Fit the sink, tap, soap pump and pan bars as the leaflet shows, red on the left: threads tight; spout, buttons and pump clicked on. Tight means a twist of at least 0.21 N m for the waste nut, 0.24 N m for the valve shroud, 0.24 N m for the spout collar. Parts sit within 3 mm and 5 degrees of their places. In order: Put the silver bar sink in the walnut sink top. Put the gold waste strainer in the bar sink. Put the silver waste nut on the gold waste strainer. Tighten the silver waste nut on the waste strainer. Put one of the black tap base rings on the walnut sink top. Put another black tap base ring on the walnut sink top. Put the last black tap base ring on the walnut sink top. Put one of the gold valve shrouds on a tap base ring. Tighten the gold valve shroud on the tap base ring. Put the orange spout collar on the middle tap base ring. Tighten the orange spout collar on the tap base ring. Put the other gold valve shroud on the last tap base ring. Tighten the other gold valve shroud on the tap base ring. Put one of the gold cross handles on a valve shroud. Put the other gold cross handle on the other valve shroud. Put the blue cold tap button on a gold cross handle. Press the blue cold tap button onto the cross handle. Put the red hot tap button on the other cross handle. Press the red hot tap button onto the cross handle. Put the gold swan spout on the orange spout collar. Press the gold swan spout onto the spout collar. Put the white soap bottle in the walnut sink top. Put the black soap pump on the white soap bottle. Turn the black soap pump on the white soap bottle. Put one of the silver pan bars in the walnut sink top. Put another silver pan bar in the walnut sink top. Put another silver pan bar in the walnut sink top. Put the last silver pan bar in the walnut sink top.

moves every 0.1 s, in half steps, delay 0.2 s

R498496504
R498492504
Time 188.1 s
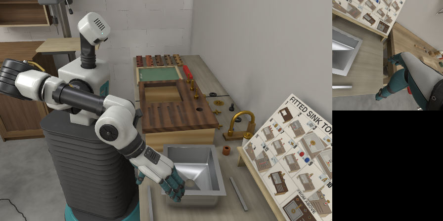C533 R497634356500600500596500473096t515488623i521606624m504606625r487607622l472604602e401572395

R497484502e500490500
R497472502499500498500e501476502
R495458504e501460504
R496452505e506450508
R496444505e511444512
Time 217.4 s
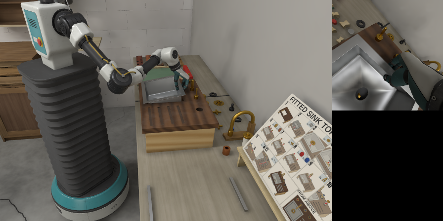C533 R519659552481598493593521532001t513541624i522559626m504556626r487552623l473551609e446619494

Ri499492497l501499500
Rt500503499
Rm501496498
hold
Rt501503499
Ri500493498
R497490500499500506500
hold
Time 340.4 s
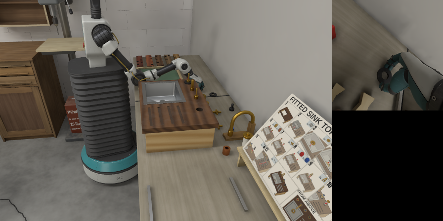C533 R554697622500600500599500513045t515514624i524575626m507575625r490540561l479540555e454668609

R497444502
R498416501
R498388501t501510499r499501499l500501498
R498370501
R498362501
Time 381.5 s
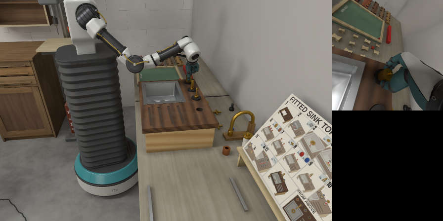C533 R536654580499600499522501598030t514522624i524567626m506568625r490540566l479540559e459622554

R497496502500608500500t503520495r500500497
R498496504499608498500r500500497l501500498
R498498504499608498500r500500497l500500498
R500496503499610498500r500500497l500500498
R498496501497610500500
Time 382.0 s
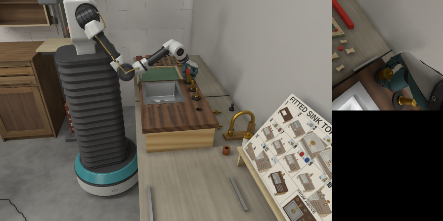C533 R536654580499600500589501545028t514525624i524567626m506568625r490540561l479540556e444635557

R500496503498610501500t504520495r500501497l500501498
R500498503498610501500
R500496503498610501500
R498496504497610502500r499501499l500501498
R500496503497608502500
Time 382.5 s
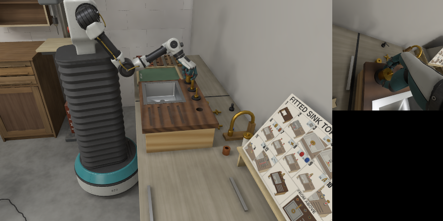C533 R536654580499600501589501455028t514524624i524567626m506568625r491541558l479541553e441637579

R500496503497608502500
R500496503498608501500r500501499
R497496502498604501500
R497496502498570501500t506520494r500501499
R497496502498530501500
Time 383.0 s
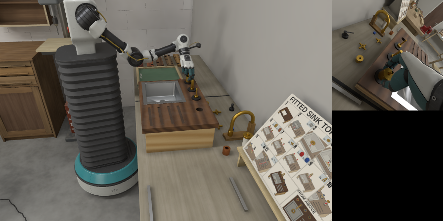C533 R536654580499600501527501404028t513525624i524567626m506568625r490542557l478542551e453625591

hold
hold
R498496501
Rt502510498i499494498m500495498
R498496501500498500500t499500500i500499500m500499500
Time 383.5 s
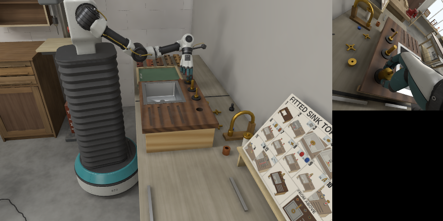C533 R536654580500600500497500400028t515525624i524567626m506568625r490543556l478542551e459619593

R498496501500488500500t500498500i500502500m500502500
R498496501501472502500t500496500i500504500m500504500
R500498503501446502500
R497498502501418502500
R494498502500400500500t501500500i500502500r500498503l500499501
R494496499502392499500i499501500r500498506l500498505
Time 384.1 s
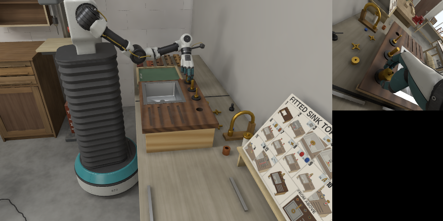C533 R537654580499600500515501401036t514521624i525571626m506572625r490543556l478542551e456622592

R497496500502392499500r500498506l500499504
R497496500500390500500t500501500r500500503l500500504
R498496501500390500500r500500502l501499504
R498496501502392499500r500500502l501499504
R497496502502392499500r500500502
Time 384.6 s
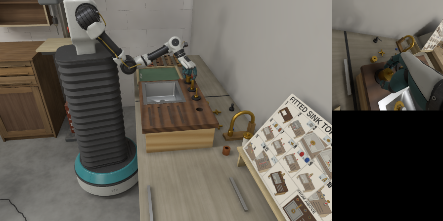C533 R536654580499600500586501449037t515521624i524573626m506572625r490540562l478540555e442636582

R497498502502392499500r500500502
R497496502503390500500r500500502
R497496500501390502500
R497496500501390502500
R498498501501390502500
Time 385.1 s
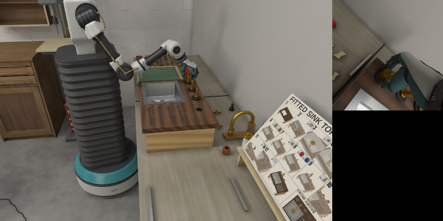C533 R536654580499600500592501538036t515521624i524573626m506572625r490540565l479539559e442636561

R498496501503392500500
R498494501504392502500
R497494500503414500500
R497494502503452500500
R496496501500484500500
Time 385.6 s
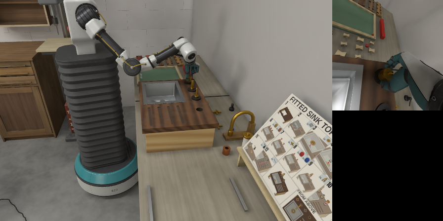C533 R536654580500600499534501594036t515521624i524573626m506572625r490540566l479539559e457624553

hold
hold
hold
hold
R500498503500502500500t500510500i500493500m500495500
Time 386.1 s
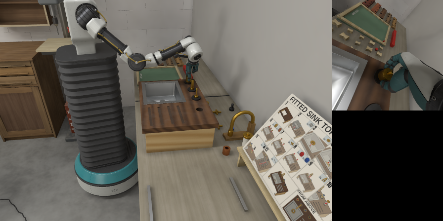C533 R536654580499600500503500600036t515521624i524573626m506572625r490540566l479539559e461619555

R497498502500508500500
R497498502500522500500t500499500i500493500m500495500
R497498502500540500500t500503499i500496499m500499500
R497498502497568500500t502511497i499494498m500496498r500500499l500500499
R497498500497592500500t503521495i499492497m500494497r500500497l500500497
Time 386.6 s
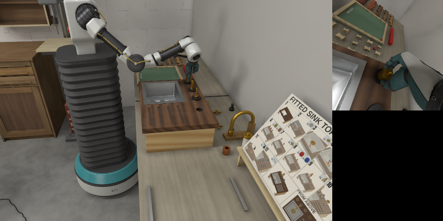C533 R536654580499600500513500599031t514522625i524568626m506568626r490540566l479539559e460621555

R496496501499604498500t503518496l501500497
R497496502500608500500t503518496i498491498r500500497
R498496504500608500500t503519495i498489497m499492497r500500497l501501498
R498496504499610498500t504521494i498488497m499491497l500500498
R498496504497610500500t504522494r500500497l500500498
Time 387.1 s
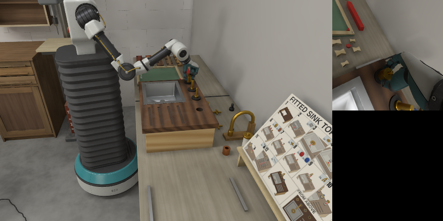C533 R536654580499600500580501560028t514525624i524568626m506568625r490540562l479539556e446633554

R500496503497610500500l500500498
R500496503498610501500r500501497l500501498
R500496503497610500500
R500496503496610501500
R500496503497610502500r499501499l500501499
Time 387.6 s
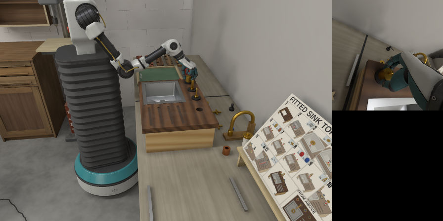C533 R536654580499600501596501471027t514525624i525567626m506567625r490540558l479540553e440638575

R500496503498610501500
R500496503498610501500
R500496503498608501500t505522494r500501499l500501499
R498494501498602501500
R498494501498568501500
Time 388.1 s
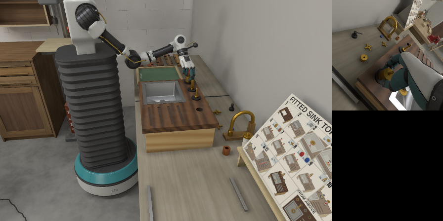C533 R536654580500600501534501406027t513525624i525567626m505568625r490542557l478541552e449629590

R498494501498532501500
hold
hold
Rt506522494i497488497r500501499
R498494501500498503500t503511498i499494499m500496499r500501500
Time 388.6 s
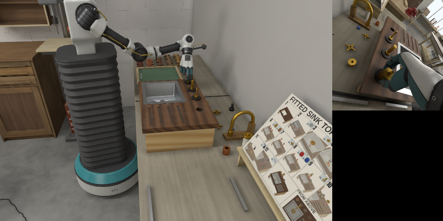C533 R536654580500600500495500400027t514525624i525567626m505568625r490542556l478542551e459618593

R498496501500496503500t499500500i501500500m500499500r500499500
R498496501501486502500t499498500i501502500m500502500r500499500
R498496501500472500500t500496500i500504500m500504500
R497496502500446500500
R495498504500418500500m500502500
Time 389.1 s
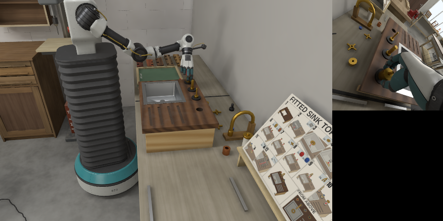C533 R537654580499600500501500400032t514523625i525569626m505570625r490542556l478542551e459619593

R494498502501398502500i500501500r500500503l500499501
R496496501500392500500t501500500m501500500r500499503l501498505
R497496500502392499500i499500500r500499507l500499503
R498496501502390499500t501501500l501498505
R498496501500392500500r500500503l501499504
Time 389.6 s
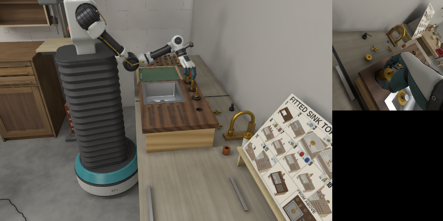C533 R536654580499600500569501427037t514521625i525572626m506572625r490541559l478540554e446632588

R498496501500390500500r500500502l501499504
R498498501502390499500r500500502
R497496502503390500500r500500502
R496496501501392502500
R497496500501390502500
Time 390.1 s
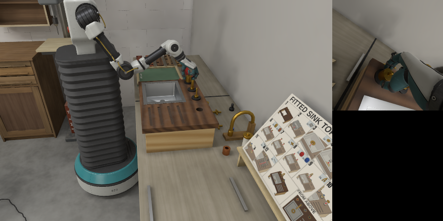C533 R537654580499600499599501512036t515521625i524572626m506572625r490541565l479539559e441638570

R498498501503390500500
R498496501504392502500
R498496501502392503500r500500501
R498496501501390502500
R498494501503412500500
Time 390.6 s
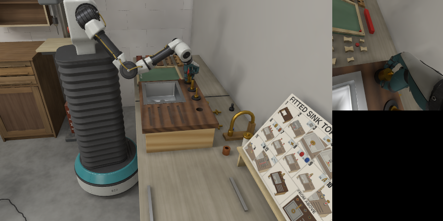C533 R536654580499600499550501587036t515521625i524572626m506572625r490541565l479539559e450630552

R497494502503452500500
hold
R494496499500498500500
hold
hold
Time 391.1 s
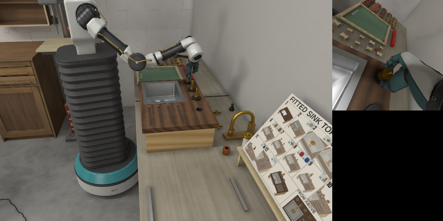C533 R536654580499600500503500600036t515521625i524572626m506572625r490541566l479539559e461619556

R498496501500502500500t500506500i500493500m500495500
R498498501500508500500
R497498502499522498500t500503500i500493500m500495500
R497498502499540498500t500503499i500496499m500499500
R497498500498568501500t501511498i499493498m500497499r500500499
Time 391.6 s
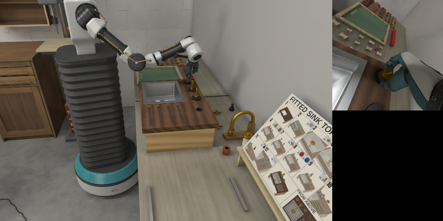C533 R536654580499600500507500600030t515523625i524569626m506568626r490541566l479539559e461620555

R497498500498592501500t503519495i498491497m500494497r500500497l500500498
R498498501499606498500t504523493i498488496m500491496
R497496502499608498500t503522494r500500497l501500497
R497496502499608498500i498487496r500500497
R498496504500610500500t503521494r500500497l501501498
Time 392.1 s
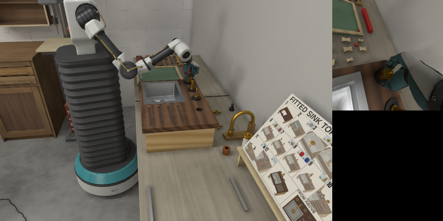C533 R536654580499600500568501574028t515525624i525568626m506567625r490541563l479539557e449630552

R498496504497610500500t504521494r500500497l500500498
R498496504497610500500
R498496504497610500500r500500497l500500498
R500496503498610501500
R500496503498610501500
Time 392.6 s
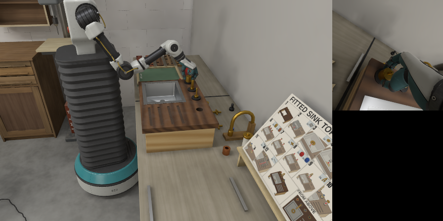C533 R536654580499600500599501490028t514525624i525567626m507567625r490540560l479539554e440638570

R500496503498608501500r499501498l500501499
R500496503497610500500
R500496503498610501500
R500494503498610501500t505522494r500502499l500501499
R500494503498604501500
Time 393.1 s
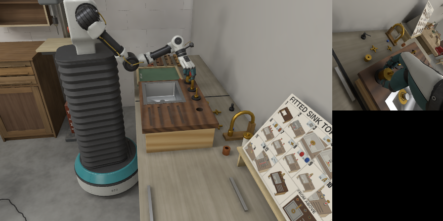C533 R536655580500600501560501420028t514525624i525567625m507567625r490541557l479540552e446632588

R498494501497568502500
R498494501498532501500
hold
Rt507522494m499491497
hold
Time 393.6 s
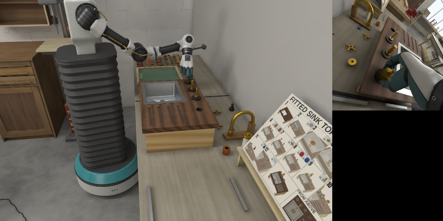C533 R536655580500600499496499400028t514525624i525567625m506568625r490543556l478541551e459619593

R500494503501498502500t503511498i499494499m500496499
R500494503501496502500t499500500i501500500m501500500
R500496503501486502500t499498500i500502500m501502500
R498496501500470503500t499496500i500504500m501504500
R497496502501446502500
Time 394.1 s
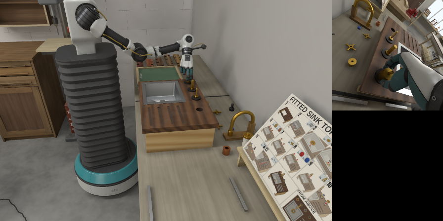C533 R536654580500600500497500400030t514523625i525568626m506569625r490543556l478541551e459619593

R497496502501418502500
R496498501500400500500r500499502l500499501
R496498501500392500500t501500500i499501500r500499504l500499503
R496496501502390499500t501501500m499500500
R498496501502390499500r500499506l501499506
